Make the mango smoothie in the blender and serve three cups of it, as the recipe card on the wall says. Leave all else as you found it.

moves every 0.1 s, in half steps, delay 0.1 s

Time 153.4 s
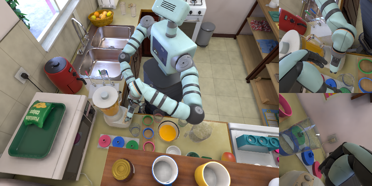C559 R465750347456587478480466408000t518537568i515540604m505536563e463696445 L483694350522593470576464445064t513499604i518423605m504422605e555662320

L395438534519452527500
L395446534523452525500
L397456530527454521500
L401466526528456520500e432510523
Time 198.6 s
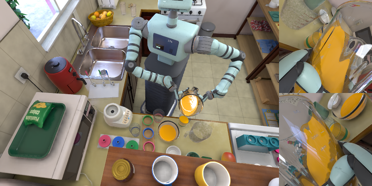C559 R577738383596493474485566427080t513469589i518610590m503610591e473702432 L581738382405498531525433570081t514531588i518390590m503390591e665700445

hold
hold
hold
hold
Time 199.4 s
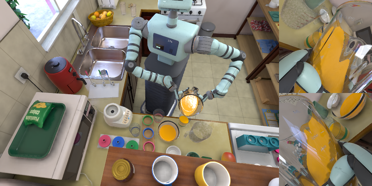C559 R577738383596493474486568428080t513469588i518610590m503610591e473702432 L581737382405497532525432569081t514531588i518390590m503390591e665699444

R516474500516500496500 L482474512515502493500
R516476498516500496500t505508505 L480476511513500495500
R516478498512500499500 L480478511511500495500
R516480500508500500500 L482480512507502496500
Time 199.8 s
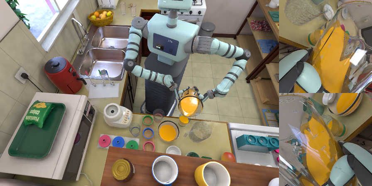C559 R577735383596492473488576436080t513469588i518610590m503610591e472697430 L581734382405497531522423560081t514531588i518390590m503390591e668692440

R516484500i502488508 L482484512503502497500
R516486500502500500500t505508506 L482484512502502498500
R516486498504500499500 L482484510502502498500
Ri502487508
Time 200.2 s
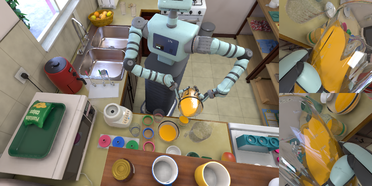C559 R577733383596492473489579440080t514469588i518610589m503610591e472695429 L581733382405497531521421557081t514531588i518390589m503390591e668689438

R516488498 L480488511500502498500
R516488500500498502500t504508505 L480488513
hold
L482488512
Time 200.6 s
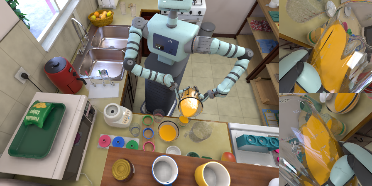C559 R577733382596493473490580441080t514469589i518610589m503610591e472694429 L581733382405497531521420556081t514531588i518390589m503390591e669688437

hold
hold
Lt503495503
hold
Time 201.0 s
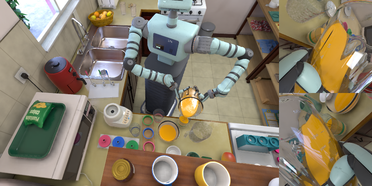C559 R577733383596493473490580441080t514469589i518610589m503610591e472693429 L581733382405497531521420556081t515531588i518390589m503390591e669688437

Ri501487508
hold
hold
hold
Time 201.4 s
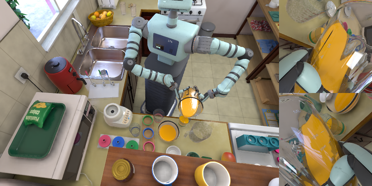C559 R577733382596493473490580441080t514469589i518610589m503610591e472693429 L581733382405497531521420556081t515532588i518390589m503390591e669688437

hold
hold
hold
hold
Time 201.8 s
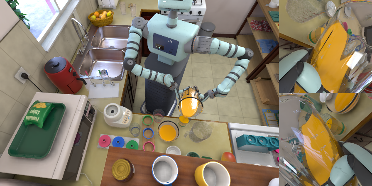C559 R577733382596493473490580441080t514469589i518610589m503610591e472693429 L581733382405497531521420556081t515532588i518390589m503390591e669688437

hold
Li500518511
hold
hold
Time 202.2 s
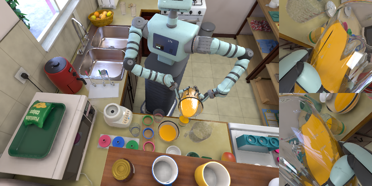C559 R577733382596493473490580441080t514469589i518610589m503610591e472693429 L581733382405497531521420556081t515532588i518390589m503390591e669688437

Lt504495504
hold
hold
Lt503495504
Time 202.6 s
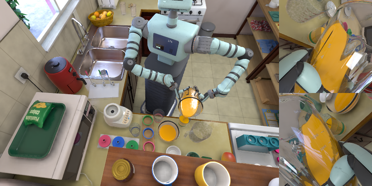C559 R577733383596493473490580441080t514469589i518610589m503610591e472693429 L581733382405497531521420556081t515531588i518390590m503390591e669688437

R516492500497500503500i502486508 L480490513496502499500
R516500500487500505500e521516501 L480498513488502501500i500519510
R516506500479500507500e522530507 L480506513479500505500
R516508500477500507500i502487508 L482508512477500505500i500519510
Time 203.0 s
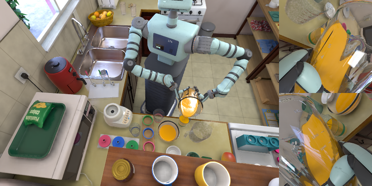C559 R577735383596493473488576437080t514469588i517610589m503610591e472696429 L581734382405497531522423560081t515531589i518390590m503390591e668690438

R516506500479500507500 L482504512478502503500
L480498513
R516494498497500503500 Lt503495503
R516490498 Li501518510
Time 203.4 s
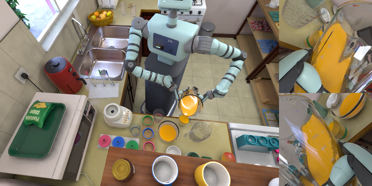C559 R577737383596493474486569429080t514469588i518610589m503610591e473702432 L581737382405498532524431568081t514531589i517390590m503390591e666698443

hold
Ri502487509 L482490512
hold
hold
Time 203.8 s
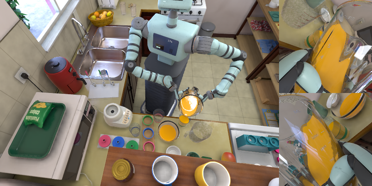C559 R577737383596493474486569429080t514469588i518610589m503610591e473702432 L581737382405498532524431568081t514531588i518390590m503390591e666698443

hold
hold
Lt504494504
hold
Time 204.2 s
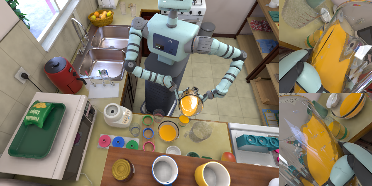C559 R577737383596493474486569429080t514469588i518610590m503610591e473702432 L581737382405498531524431568081t514532588i518390590m503390591e666698443

Ri503486508
hold
hold
Lt504494505
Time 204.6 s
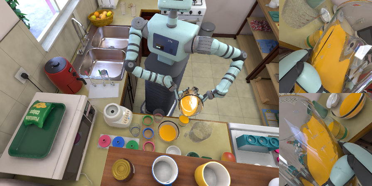C559 R577737383596493474486569429080t514469588i518610590m503610591e473702432 L581737382405498532524431568081t514532588i518390590m503390591e666698443

R512490499i502487508 L478488511
R506488501498504502500 L470488511498504498500
R494486499498508502500 L460486511498508498500t503494504
R477484499498512500500 L443484511498514498500
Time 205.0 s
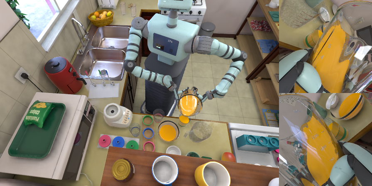C559 R575737383596493472484568429080t513469588i518610590m503610591e472702432 L579737382406498533526431568081t514531589i518390590m503390591e666698442

R465482500498516500500 L428482510498516498500
R459480499500516502500 L422480510498518498500t504494504i500518510
R456480498500518502500 L420480510498520498500
R456480496498518500500 L420480510498520498500
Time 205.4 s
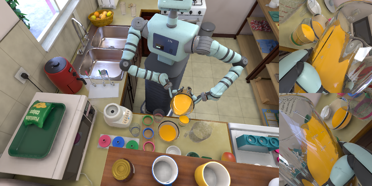C559 R566736383593493463478569431080t513469589i518610590m503610591e464702435 L569735382410497542533431565081t514531588i518390590m503390591e664700431

R456480496498518500500t505509506 L422480510498518498500
R455480494498518502500 L422480510498518498500
R455480492498518502500i501487508e480504513 L422480510497520497500
R455480490498518500500e481504515 L422480508497520497500
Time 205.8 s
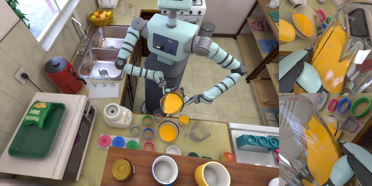C559 R550734383586494449467568435080t513469589i518610589m503610591e455703440 L554733381417497556543431559081t514531588i518390590m503390591e659702416

R455480490498518500500e482500512 L422480508498518498500
R454480488498518500500 L424480509498518498500
R462482488500516500500 L433482511496516499500
R477482489498510502500 L448484514496510499500
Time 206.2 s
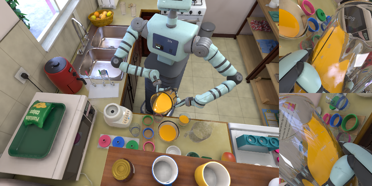C559 R537732381578493438459569440080t513469589i518610589m503610591e448704446 L540731379426497567550431553081t514531588i518390590m503390591e649706402

R493484489498506502500i501487509 L465484516498506498500
R506488490 L479486517498504498500
hold
hold
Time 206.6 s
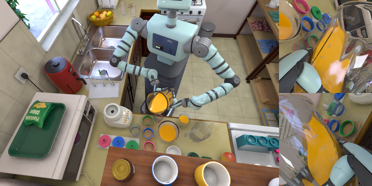C559 R533731381576493435456569442080t513469589i518611590m503610591e445704448 L536731379428498569552431551081t514531588i518390590m503390591e644707397

hold
R510488491
Ri501486509
hold
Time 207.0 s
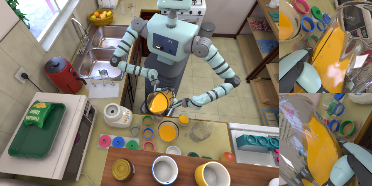C559 R533731381576493435456569442080t513469589i518611590m503610591e445704448 L536731379428498569551431551081t514531588i518390590m503390591e644707397

hold
Ri502486508
hold
L486490520
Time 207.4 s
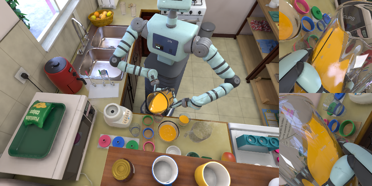C559 R533731381576493435456569442080t513469589i518610590m503610591e445704448 L536731379428498569551431551081t514531588i518390590m503390591e644707397

hold
hold
hold
hold
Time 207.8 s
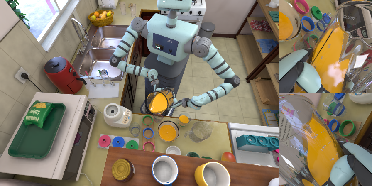C559 R533731381576493435456569442080t513469589i518610590m503610591e445704448 L536731379428498569551431551081t514531588i518390590m503390591e644707397

hold
hold
hold
hold
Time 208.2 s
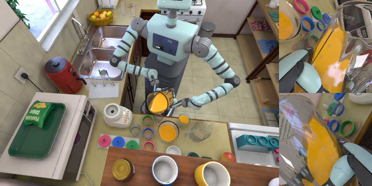C559 R533731381576493435456569442080t513469589i518610590m503610591e445704448 L536731379428498569551431551081t514531588i518390590m503390591e644707397

hold
hold
Li501518510
hold
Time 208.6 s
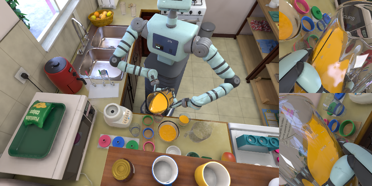C559 R533731381576493435456569442080t513469589i518610590m503610591e445704448 L536731379428498569551431551081t514531588i518390590m503390591e644707397

hold
hold
hold
hold
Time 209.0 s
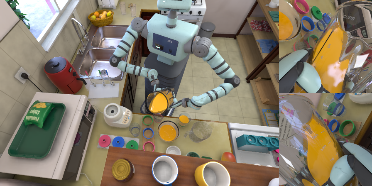C559 R533731381576493435456569442080t513469589i518610590m503610591e445704448 L536731379428498569551431551081t514531588i518390590m503390591e644707397

hold
hold
Ri501487509
hold
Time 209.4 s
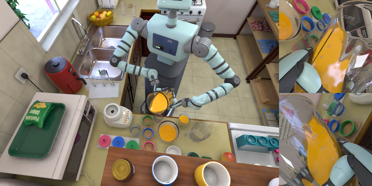C559 R533731381576493435456569442080t513469589i518610590m503610591e445704448 L536731379428498569551431551081t514531588i518390590m503390591e644707397

hold
hold
hold
Ri502486509
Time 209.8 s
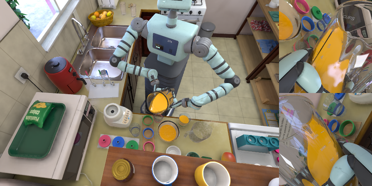C559 R533731381576493435456568442080t513469589i518611590m503610591e445704448 L536731379428498569551431551081t514531588i518390590m503390591e644707397

hold
R519488494 L490488521
R525488494i501485508 L499488521498502500500
R536488498 L510490524
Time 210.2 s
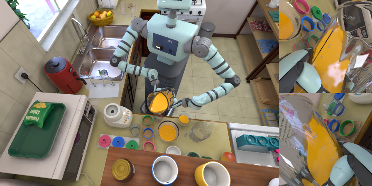C559 R533731381576493435456569442080t513469589i518611590m503610591e445704448 L536731379428498569551431551081t514531588i518390590m503390591e645707397

R547490499500502502500 L520490526500502500500i500518510
R553490500502502502500 L527490527
R553488500 L527490529
R543488498 L518490527498504500500
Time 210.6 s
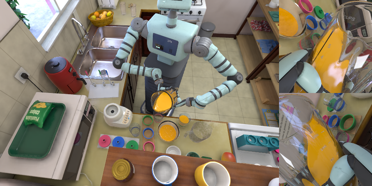C559 R541731383575494435456569443080t513469589i518610589m503610591e451707445 L544731380428497570552431550081t514531588i517390590m503390591e649705401

R532490497500502502500i502486509 L505490523
R521490493 L494490520
R512490491500500502500 Li501517510
R510490491
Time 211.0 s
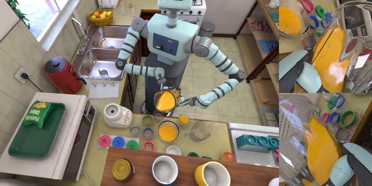C559 R545731384575494434455569443080t513469589i518610589m503610591e455709444 L548731381429496570553431549081t514531588i517390590m503390591e652704404

hold
hold
hold
hold
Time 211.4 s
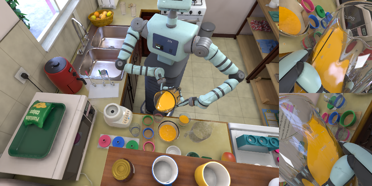C559 R545731384575495434455569443080t513469589i518610589m503610591e455709444 L548731381429496570553431549081t514531588i518390590m503390591e652704404

hold
hold
hold
Rt505510506
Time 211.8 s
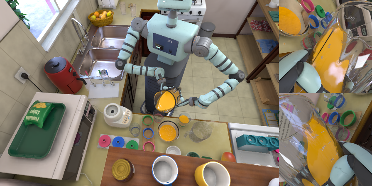C559 R545731384575495434455569443080t513469589i518610589m503610591e455709444 L548731381429496570553431549081t514531588i518390590m503390591e652704404

hold
hold
hold
Ri501485509
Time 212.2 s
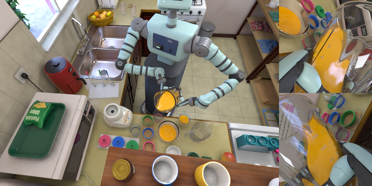C559 R545731384575495434455569443080t513469588i518610589m503610591e455709444 L548731381429496570553431549081t514531588i518390590m503390591e652704404

hold
Rt505509506 Lt504493505
hold
Li501518510
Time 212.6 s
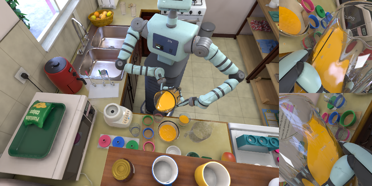C559 R545731384575495434455569443080t513469589i518610589m503610591e455709444 L548731381429496570553431549081t514531588i518390590m503390591e652704404

Ri501485510
hold
hold
hold
